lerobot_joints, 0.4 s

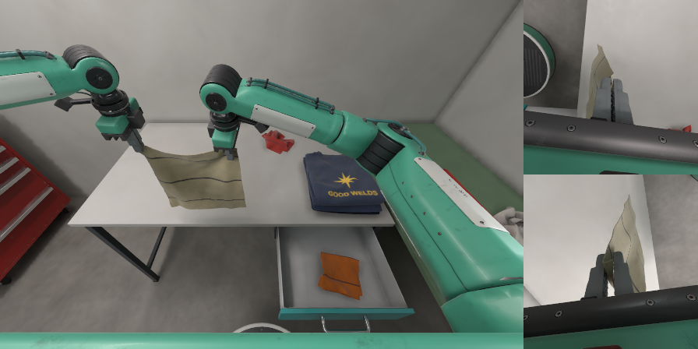R joints 85 6 -72 92 72 -103 -3, 574 92 1116, 22 5 -97, -97 12 -22, 8. L joints 127 57 -121 107 101 -83 -44, 573 349 1142, 13 7 -99, 99 1 13, 2. Torso joints 678. Base. Head 0 45. Camera 137 3 1471, 70 0 -71, 0 -100 0
{"right_j1.pos": 85.2, "right_j2.pos": 5.5, "right_j3.pos": -72.0, "right_j4.pos": 91.6, "right_j5.pos": 72.4, "right_j6.pos": -103.1, "right_j7.pos": -2.5, "right_grip.pos": 8, "left_j1.pos": 127.1, "left_j2.pos": 56.8, "left_j3.pos": -120.8, "left_j4.pos": 106.9, "left_j5.pos": 100.7, "left_j6.pos": -83.2, "left_j7.pos": -44.4, "left_grip.pos": 2, "t1.pos": 678.3, "forward.pos": 0.0, "left.pos": 0.0, "turn_left.pos": 0.0, "pan.pos": 0.1, "tilt.pos": 45.0}

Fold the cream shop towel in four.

{"right_j1.pos": 91.5, "right_j2.pos": 5.1, "right_j3.pos": -77.3, "right_j4.pos": 88.1, "right_j5.pos": 82.3, "right_j6.pos": -101.4, "right_j7.pos": -8.8, "right_grip.pos": 4, "left_j1.pos": 127.0, "left_j2.pos": 60.6, "left_j3.pos": -121.4, "left_j4.pos": 108.7, "left_j5.pos": 101.2, "left_j6.pos": -80.0, "left_j7.pos": -45.9, "left_grip.pos": 0, "t1.pos": 676.5, "forward.pos": -0.1, "left.pos": 0.0, "turn_left.pos": 0.0, "pan.pos": 0.1, "tilt.pos": 45.0}
